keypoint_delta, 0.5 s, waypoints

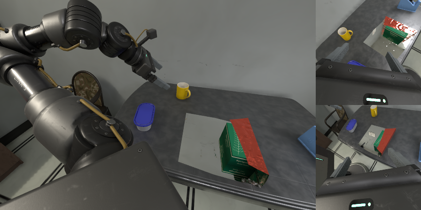R 370 175 66, -34 62 71, 91 3 41, 110. L 17 229 473, 67 67 32, 21 24 -95, 110. Camera 545, 0 62 79, 100 0 0

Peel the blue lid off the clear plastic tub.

R406617564520481544534475507 L503536528496504507401579473
